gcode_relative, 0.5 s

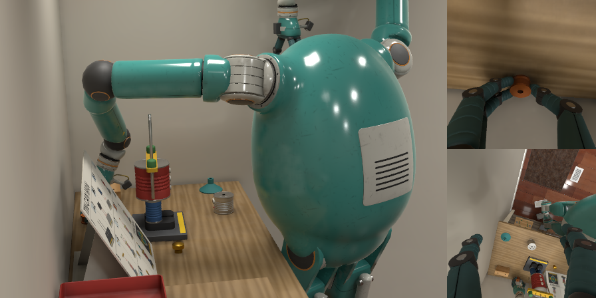R 308 -182 379, 0 -1 -100, -99 17 0, 126, tips 0 -75 146, 12 74 147, -12 74 147. L 475 413 21, 19 34 -92, -88 47 -1, 24, tips 0 21 145, 12 -21 146, -12 -21 146. Base. Camera -1256 1324 745, 75 -60 -27, -63 -78 -2

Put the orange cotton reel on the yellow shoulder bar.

T2 G91 G1 X-4.3 Y-1.8 Z28.3 A0.1 B-0.4 C2.5 S9.4
T2 M100 (thumb) 0.0 4.3 3.7
T2 M100 (index) 0.0 -2.6 2.8
T2 M100 (middle) 0.0 -3.7 2.8
